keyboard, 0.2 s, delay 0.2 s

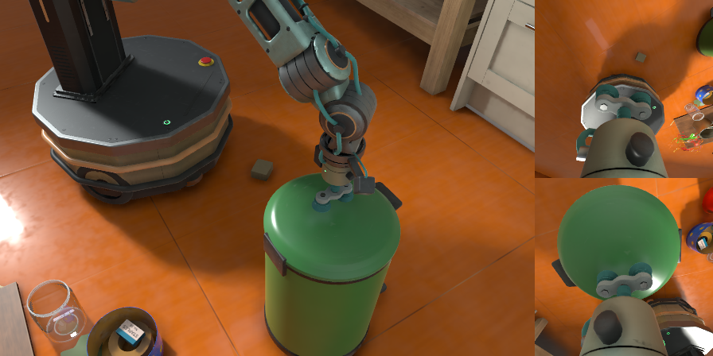R 114 586 520, -1 100 -1, -87 -1 -50, 40. L 26 429 1126, 0 100 0, -25 0 -97, 40. Camera 1010, 0 72 70, 100 0 0

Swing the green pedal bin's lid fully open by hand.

-
